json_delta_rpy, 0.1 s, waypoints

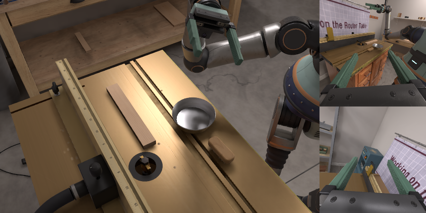R 392 -417 419, 94 33 -7, 34 -88 32, 80. L 436 113 236, -20 -98 -7, -96 18 23, 80. Camera 909 -382 824, -64 -20 -74, -28 96 -2

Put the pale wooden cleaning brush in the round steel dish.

{"right": {"position": {"x": -9.6, "y": -2.8, "z": -15.0}, "rotation": {"roll": -1.8, "pitch": 5.8, "yaw": 0.9}}, "left": {"position": {"x": 0.0, "y": 0.0, "z": -0.1}}}
